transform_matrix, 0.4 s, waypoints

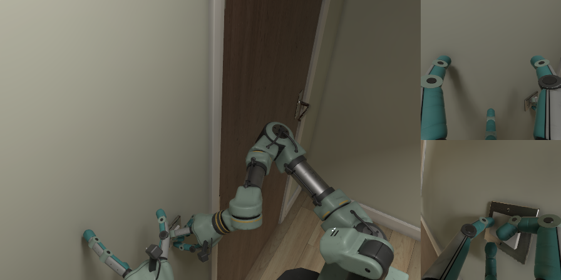R 476 0 1174, 67 34 -66, 74 -29 61, 10, tips 0 -1 147, 17 9 108, -16 9 108. L 446 191 1454, 89 -46 -7, -42 -86 30, 142, tips 0 82 147, 71 -41 147, -71 -41 147. Camera 73 483 2131, 39 -63 -68, -85 -53 0
right matrix: -0.014 0.739 0.674 0.476 0.894 -0.292 0.339 0.000 0.447 0.607 -0.657 1.174; gripper: 0.010; thumb: 0.000 -0.001 0.147; index: 0.017 0.009 0.108; middle: -0.016 0.009 0.108
left matrix: 0.199 -0.417 0.887 0.446 0.240 -0.857 -0.457 0.191 0.950 0.304 -0.070 1.454; gripper: 0.142; thumb: 0.000 0.082 0.147; index: 0.071 -0.041 0.147; middle: -0.071 -0.041 0.147

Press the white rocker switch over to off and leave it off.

right matrix: -0.012 0.738 0.675 0.463 0.893 -0.296 0.340 0.000 0.450 0.607 -0.655 1.187; gripper: 0.009; thumb: 0.000 0.001 0.146; index: 0.017 0.010 0.108; middle: -0.016 0.010 0.108
left matrix: 0.199 -0.417 0.887 0.447 0.239 -0.857 -0.457 0.192 0.950 0.303 -0.071 1.454
